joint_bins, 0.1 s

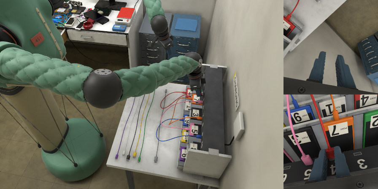R joints 98 16 -116 82 -97 60 -112, 925 32 195, 30 1 -95, -3 100 0, 15. L joints 98 53 -110 118 -111 80 -74, 728 270 238, 25 18 -95, -60 80 0, 21. Torso joints 801. Base. Camera 842 -772 1080, -17 63 -76, 97 23 -3

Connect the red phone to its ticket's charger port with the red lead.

127 127 129 125 129 128 126 0 128 128 128 128 128 128 128 48 128 128 128 128
